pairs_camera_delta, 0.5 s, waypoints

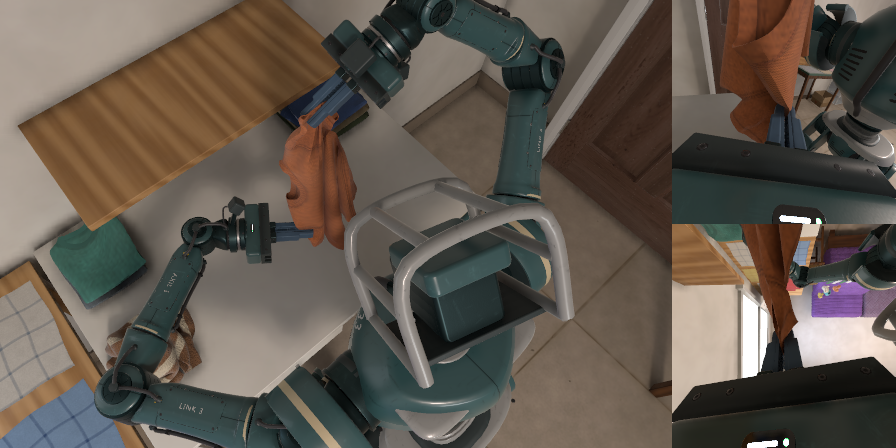R -32 -150 681, -72 67 20, 66 74 -12, 4. L -58 13 977, 99 -5 15, 12 89 -44, 2. Base. Camera 1891, 1 -43 -90

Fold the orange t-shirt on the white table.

R: position x=+4 y=-2 z=+3 grip=+2 | L: position x=-9 y=+5 z=-7 rotation rx=+0.3 ry=-1.9 rz=-1.0 grip=-2 | base forward=+0 left=+0 turn_left=+0.0
